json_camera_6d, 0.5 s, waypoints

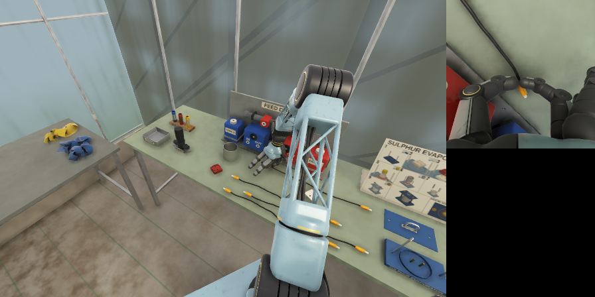R 287 108 1148, -2 76 65, -93 23 -30, 0, tips 0 -15 158, 30 125 156, 0 8 160, -30 125 157. Base. Head -23 41. Camera 1704, 0 -76 -65
{"arm": {"position": [0.287, 0.108, 1.148], "rotation": [0.374, 0.611, -0.698, -0.927, 0.228, -0.297], "gripper": 0.000, "thumb": [0.000, -0.015, 0.158], "index": [0.030, 0.125, 0.156], "middle": [0.000, 0.008, 0.160], "ring": [-0.030, 0.125, 0.157]}, "base": [0.000, 0.000, 0.000], "head": [-0.403, 0.713]}

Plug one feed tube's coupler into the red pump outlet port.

{"arm": {"position": [0.287, 0.082, 1.124], "rotation": [0.373, 0.610, -0.699, -0.927, 0.226, -0.298], "gripper": 0.000, "thumb": [0.000, 0.000, 0.150], "index": [0.030, 0.119, 0.161], "middle": [0.000, -0.015, 0.146], "ring": [-0.030, 0.119, 0.162]}, "base": [0.000, 0.000, -0.001], "head": [-0.403, 0.714]}
